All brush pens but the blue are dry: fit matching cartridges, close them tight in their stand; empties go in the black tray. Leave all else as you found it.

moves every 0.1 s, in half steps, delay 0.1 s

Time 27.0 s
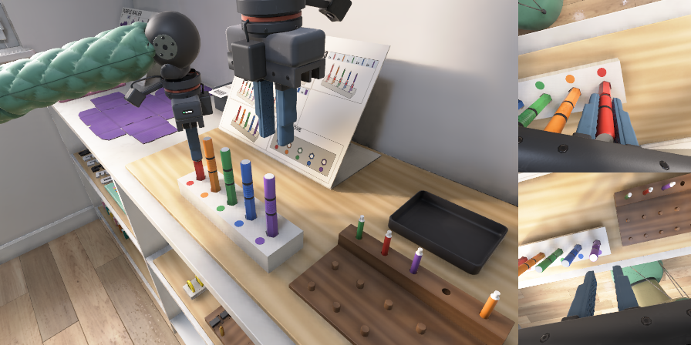C534 R500547341500600500565500424024e595502258 L462579388500600500475500597017e339551387

hold
hold
L500496498500452500500e506494501
L500496498500406500500
L500496496500392500500
L500498496500394500500
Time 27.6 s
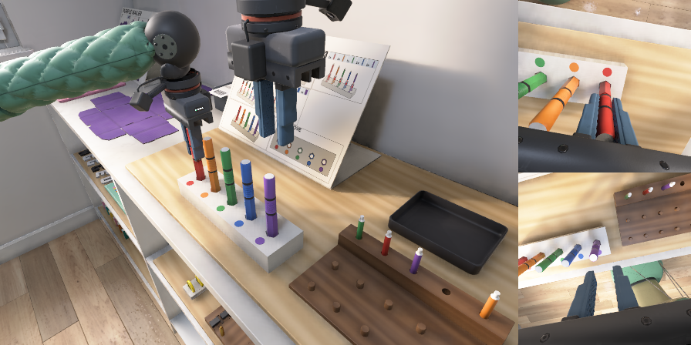C534 R500547341500600500565500424024e595502258 L462579388500600501420500561017e339550387

L500496496498390500500e504496502
L500496496498392500500
L502496496500392500500
L502496496500390500500
L500496496500390500500e504494502
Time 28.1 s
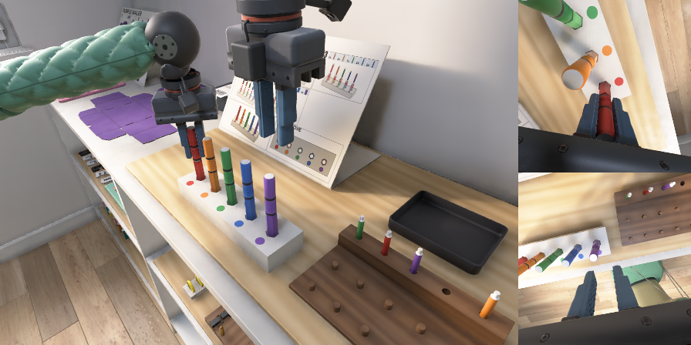C534 R500547341500600500565500424024e595502258 L462579388500600501404500471017e339549387

L500496496498392500500
L502496496498392498500
L502496496500392500500
L500496496500390500500e502498502
L500496498500392498500
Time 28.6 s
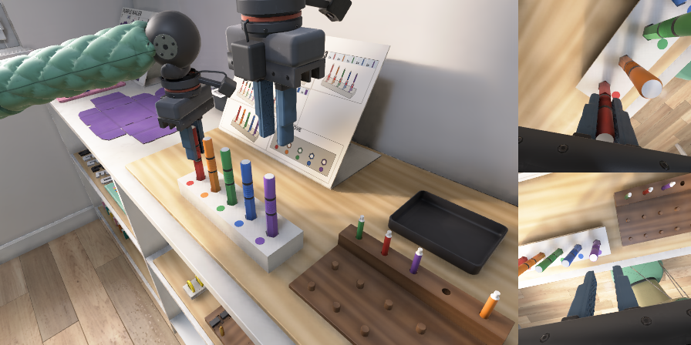C534 R500547341500600500565500424024e595502258 L462579388500600501487501401016e338548386

L500496498500392498500
L502496496498390500500e506498503
L502496496498388500500
L500496496500390500500
L500496496500392498500e500498500
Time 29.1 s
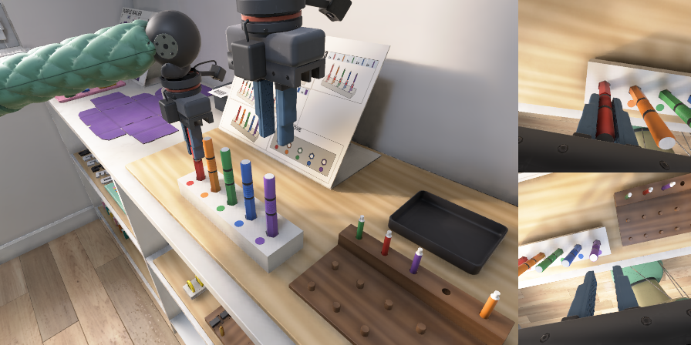C534 R500547341500600500565500424024e595502258 L462579388500600501580501440016e338547386

L500496496500392498500
L500496496500392500500
L502496498498390500500
L502496498498392500500e506496503
L500496496500390500500
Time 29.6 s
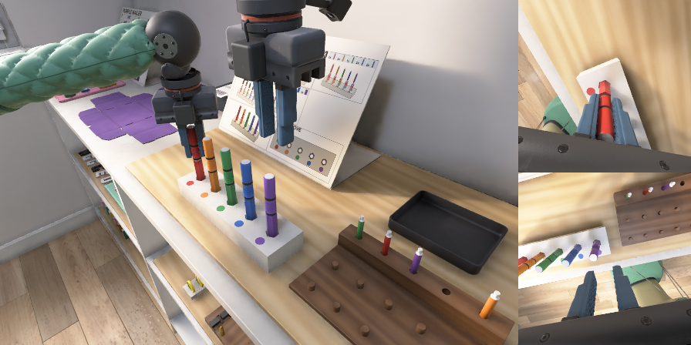C534 R500547341500600500565500424024e595502258 L462579388500600500596500529016e338546386

L500496496502392500500
L500496498502400498500e502496500
L500482498500436498500
L500468496
L502464496
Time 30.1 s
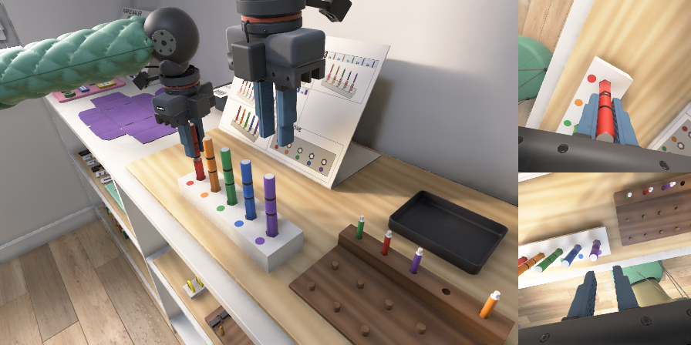C534 R500547341500600500565500424024e595502258 L462576388501600500555500584016e338543386

L502470498500500502500
L500480498
hold
L500496496
hold
L502492496
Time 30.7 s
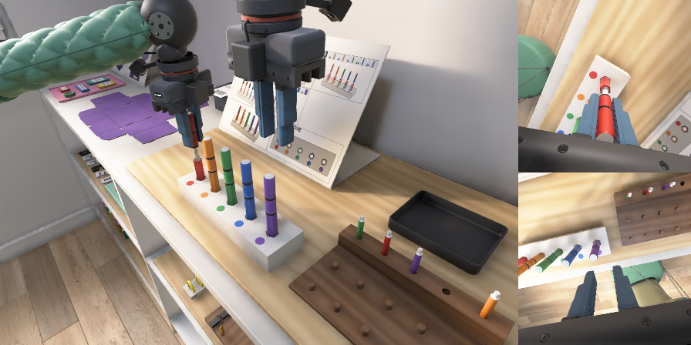C534 R500547341500600500565500424024e595502258 L462572388500600500555500584016e339542386

L502472496
L500446498
L493424509
R498498500 L480418520
R486500516 L460442542
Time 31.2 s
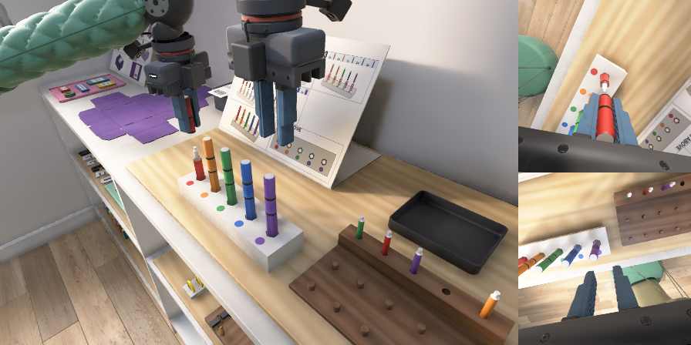C534 R500547341500600500565500424024e595502259 L460557390500600500555500584016e339539386

R469506533 L443476566
R453512553 L432492580e455512479
R444512564 L434496577e462508480
R443512568 L436494575e466508481
R443514568 L437496573
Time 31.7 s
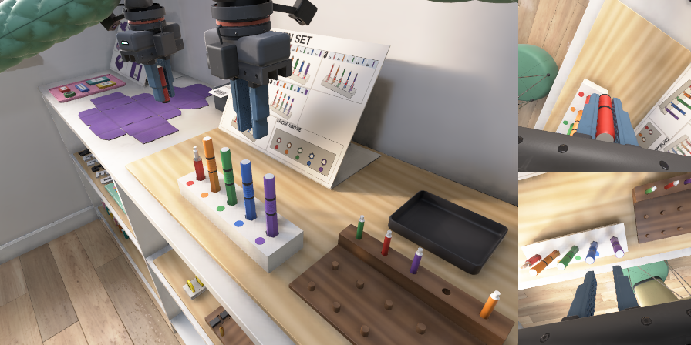C534 R488550357500600499565499424024e583503274 L442554412500600499555501583016e328540380

R441514569 L437496573
R441512571 L439496571
R439514571e427516568 L450496558
R441516569e426514562 L466496538
R445520566 L484494518
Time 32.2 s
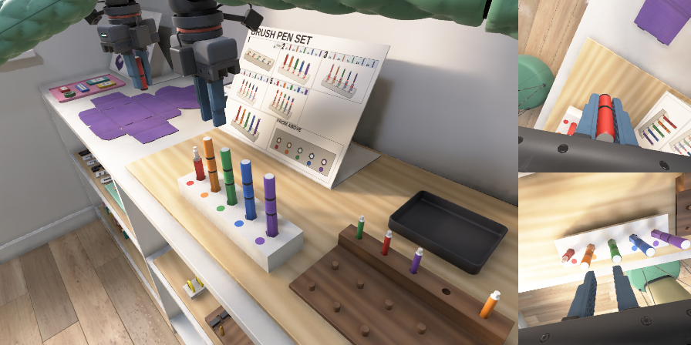C534 R471555377500600499564499424024e564505291 L428555429500600499555500583016e322543376

R448528562
R460532544 L502496496
R478528524
R491514511
hold
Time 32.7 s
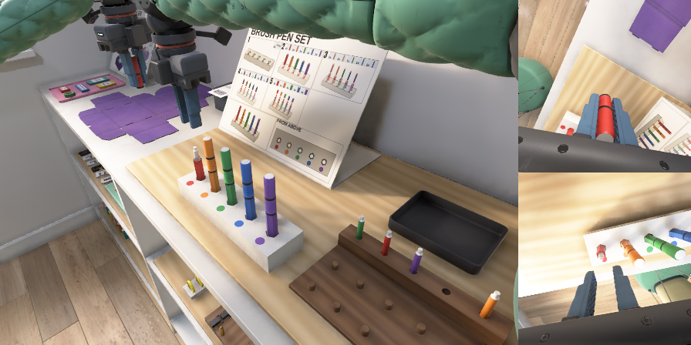C534 R462563388500600499564499424024e553510300 L427555430500600500555500584016e322543376

hold
hold
R500520498
R500542498
R502554498
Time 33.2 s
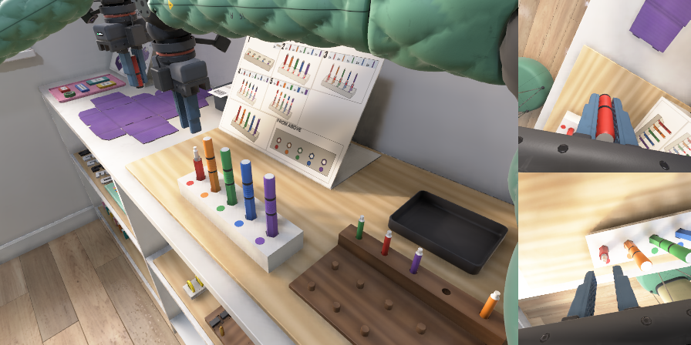C534 R462569388500600500565500424024e554513301 L427554430500600500555500584016e322543376

R502550498
R500546496
R500536496
R500518498
hold
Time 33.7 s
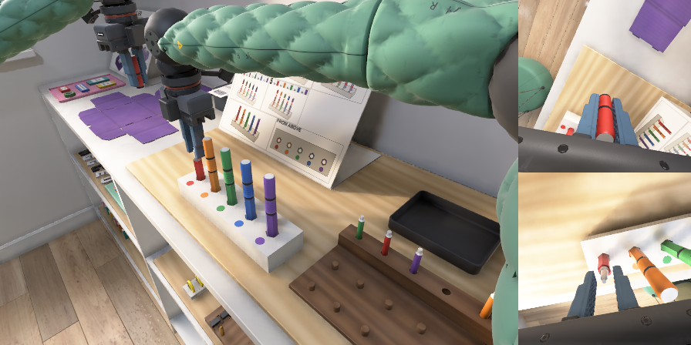C534 R462579389500600500565500424024e555518302 L427554430500600500555500584016e322543376

R500498496
R502498496502502500476
hold
hold
hold
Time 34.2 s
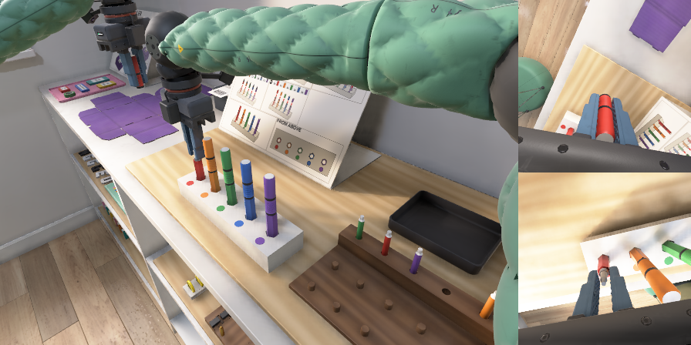C534 R462579388500600500564500423008e555518302 L427554430500600500555500584016e322543376

hold
hold
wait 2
R500472496
R500448496e486482501
R500434498e484474500
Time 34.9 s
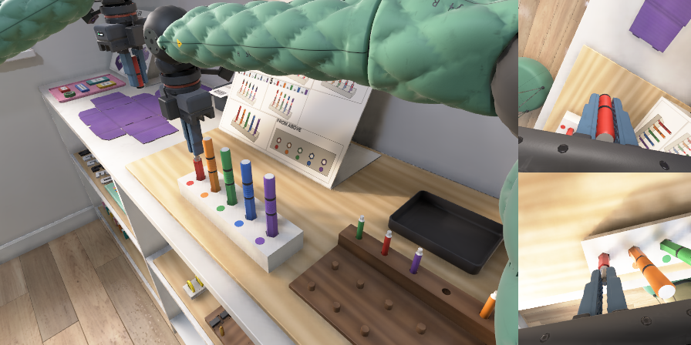C534 R462572388500600500564500423008e555515301 L427555430500600500555500584016e322543376

R500428498e482476502
R502414498e482472500
R506404495e483466496
R525408489e497466488
R552420482504500496500
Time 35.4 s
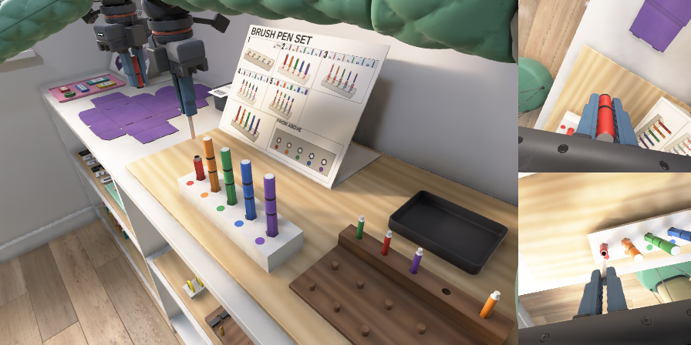C534 R466549387501600501564500423008e554504297 L427554430500600500555500584016e322543376

R578454474507500493500
R597482468507500491500
R607494467507500491500
R605496467507500489500
R603498467507500489500
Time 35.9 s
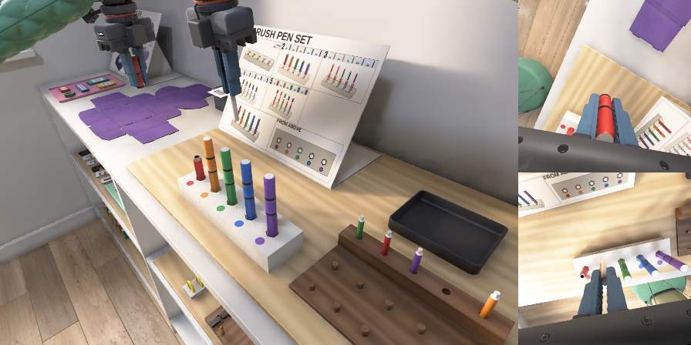C534 R493545379509599508564500423008e572500283 L427554430500600500555500584016e322543376

R599500467507500489500e555502450
R601510467507500489500e555504448
R603520467507500491500e557514448
R597532470507500491500
R595542470509500491500
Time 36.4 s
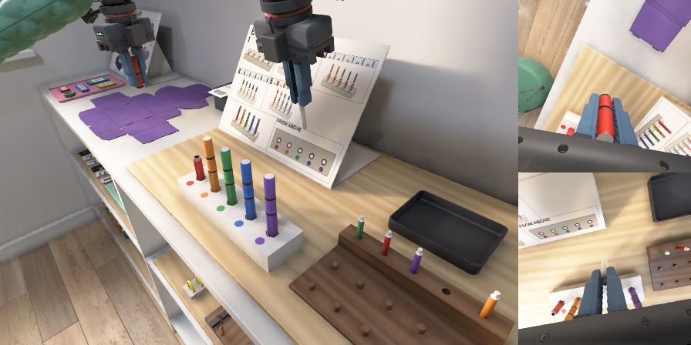C534 R521552371518597516564500423008e589501266 L427554430500600500555500584016e321543376

R591544470509500489500
R589546470507500489500
R591546470507500491500
R591548470509500491500e543530449
R591546470509500491500
